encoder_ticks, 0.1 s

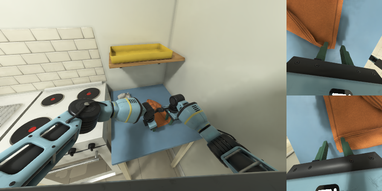R joints 50 19 -36 68 42 -96 -86, 520 -215 835, -4 10 -99, 94 35 -1, 39. L joints 86 -5 -116 59 94 -49 -8, 477 -89 831, 7 -23 -97, -96 -29 0, 37. Torso joints 514. Base. Head -3 40. Camera 101 -4 1449, 76 -4 -64, -5 -100 0
2618,2261,1639,2823,2529,954,1065,39,3028,1992,728,2722,3122,1492,1960,37,514,0,0,2048,2017,2504

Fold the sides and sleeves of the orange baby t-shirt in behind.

2618,2261,1638,2824,2529,954,1065,39,3026,1991,728,2719,3121,1493,1958,37,514,0,0,2048,2017,2504
